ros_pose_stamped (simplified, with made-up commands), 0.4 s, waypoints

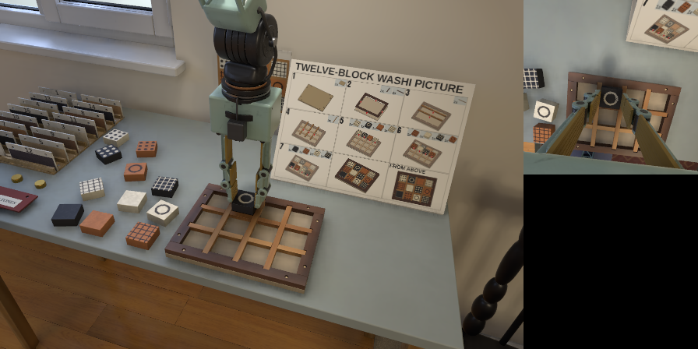R 817 -113 63, 0 0 -100, 0 -100 0, 49. Camera 193 -326 614, 77 22 -60, 30 -96 3
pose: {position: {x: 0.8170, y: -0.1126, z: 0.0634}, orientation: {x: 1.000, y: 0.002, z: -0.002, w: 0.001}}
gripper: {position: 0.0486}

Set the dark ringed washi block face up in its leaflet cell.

pose: {position: {x: 0.8175, y: -0.1119, z: 0.0530}, orientation: {x: 1.000, y: 0.001, z: -0.001, w: 0.001}}
gripper: {position: 0.0395}
